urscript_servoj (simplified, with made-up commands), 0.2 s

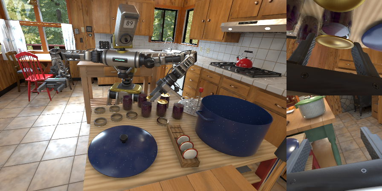R joints 99 75 -122 122 -38 -36 -56, 535 -258 179, 96 29 -4, 29 -96 0, 88. L joints -14 102 7 112 -43 61 109, 376 287 135, 11 -64 -76, 99 17 0, 64. Torso joints 397. Base. Camera 1146 347 482, -90 -13 -41, -17 98 5
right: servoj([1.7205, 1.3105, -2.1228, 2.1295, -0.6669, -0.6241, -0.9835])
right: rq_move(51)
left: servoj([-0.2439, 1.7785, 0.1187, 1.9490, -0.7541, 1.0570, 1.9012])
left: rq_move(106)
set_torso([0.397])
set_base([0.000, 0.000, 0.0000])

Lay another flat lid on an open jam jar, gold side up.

right: servoj([1.7200, 1.3106, -2.1226, 2.1289, -0.6679, -0.6241, -0.9822])
left: servoj([-0.3233, 1.7132, 0.1326, 1.9246, -0.7196, 1.0215, 1.8055])
left: rq_move(119)
